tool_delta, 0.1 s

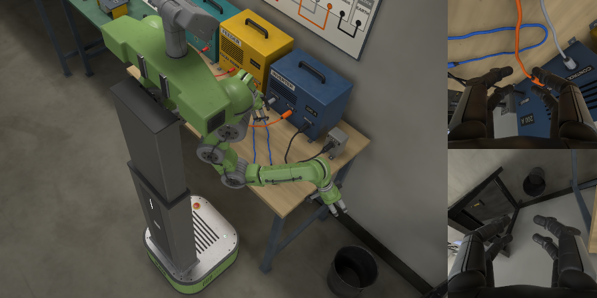R 460 1367 723, 48 87 -11, -21 23 95, 36, tips 18 -26 147, 18 26 146, -18 26 146, -18 -26 146. L 203 1372 1205, 43 90 8, 12 -15 98, 30, tips 18 23 147, 18 -23 146, -18 -23 147, -18 24 146. Base. Camera 2337, 1 81 59, 100 -1 0

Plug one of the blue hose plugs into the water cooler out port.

R500500500500500500499t500499499i500500500m500500500r500500500 L500464493501494531501t500500500i500500500m500500500r500500500 B500500500
